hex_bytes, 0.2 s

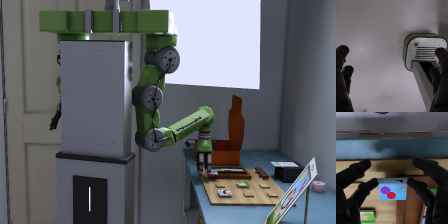R 180 499 1603, 1 100 -1, -4 1 100, 63, tips 18 -39 147, 18 39 147, -18 32 149, -18 -31 149. L -535 373 1864, 0 100 0, 97 0 -23, 126, tips 18 74 147, 18 -74 147, -18 -74 147, -18 74 147. Base. Camera 560, 0 14 99, 100 -3 0

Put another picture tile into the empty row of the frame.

8799908327FF7DE801814800800800800800800800800800800800800800800800800800800000800800800800800800800800800800800800800800800
